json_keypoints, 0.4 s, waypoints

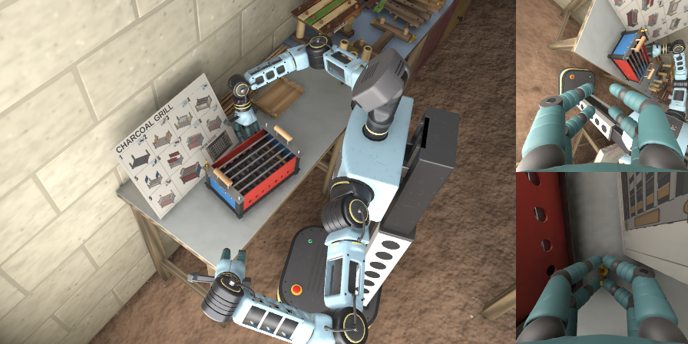R 458 -167 820, -26 24 -94, 83 -44 -34, 0, tips 19 -7 130, 19 8 131, -19 7 131, -19 -7 131. L 302 433 1100, 12 -63 -77, 14 -75 64, 20, tips 19 18 131, 19 -18 131, -19 -18 131, -19 18 131. Base. Camera 142 840 2157, 15 -54 -83, -95 -31 3
{"right": {"points": [489.0, -195.6, 931.9, 449.8, -162.3, 823.0, 466.4, -171.1, 816.2], "thumb": [19.0, -6.7, 130.3], "index": [18.6, 8.2, 130.9], "middle": [-18.6, 7.2, 130.7], "ring": [-18.6, -7.4, 130.8]}, "left": {"points": [286.7, 508.4, 1192.1, 304.5, 418.0, 1112.7, 298.8, 448.0, 1087.3], "thumb": [18.6, 17.6, 131.4], "index": [18.6, -18.3, 131.1], "middle": [-18.6, -17.7, 131.0], "ring": [-18.6, 17.7, 131.0]}, "base": [0.0, 0.0, 0.000]}

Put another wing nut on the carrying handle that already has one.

{"right": {"points": [489.1, -196.3, 961.7, 449.9, -162.9, 852.8, 466.5, -171.7, 846.0], "thumb": [18.9, -0.4, 127.8], "index": [18.6, -5.0, 124.7], "middle": [-18.6, -3.6, 125.4], "ring": [-18.6, 2.2, 126.1]}, "left": {"points": [286.6, 508.5, 1192.2, 304.5, 418.0, 1112.8, 298.7, 448.3, 1087.2], "index": [18.6, -18.4, 130.8], "middle": [-18.6, -18.0, 131.1], "ring": [-18.6, 18.0, 131.1]}, "base": [0.1, 0.1, 0.000]}
